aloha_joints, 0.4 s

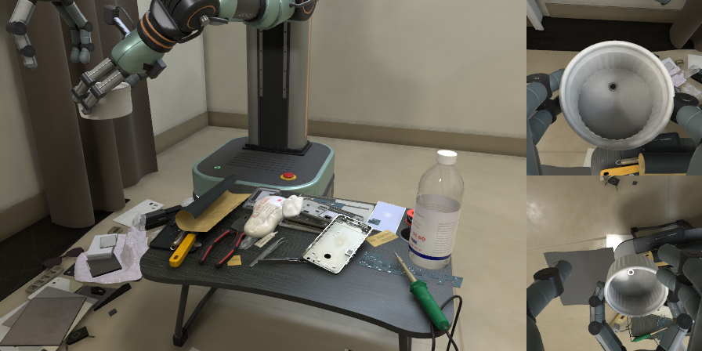R joints 76 -10 34 -3 -109 -165, 693 -133 650, 1 -1 -100, -99 12 -1, 78, tips 0 -48 146, 12 47 146, -12 47 146. L joints 65 -11 28 44 -86 9, 676 -61 587, -3 -76 -65, -100 3 1, 80, tips 0 51 145, 12 -46 147, -12 -46 147. Torso joints 307. Camera 1236 428 727, -87 -31 -38, -34 94 0
[1.135, -0.198, 0.496, 0.768, -1.507, 0.154, 0.63, 0.000, 0.051, 0.145, 0.012, -0.046, 0.147, -0.012, -0.046, 0.147, 1.325, -0.179, 0.588, -0.058, -1.902, -2.872, 0.62, 0.000, -0.048, 0.146, 0.012, 0.047, 0.146, -0.012, 0.047, 0.146, 0.307]

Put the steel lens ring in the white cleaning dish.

[1.134, -0.198, 0.499, 0.767, -1.508, 0.155, 0.52, 0.000, 0.031, 0.144, 0.012, -0.028, 0.145, -0.012, -0.028, 0.145, 1.353, -0.152, 0.552, -0.055, -1.893, -2.870, 0.63, 0.000, -0.049, 0.146, 0.012, 0.047, 0.146, -0.012, 0.048, 0.146, 0.308]
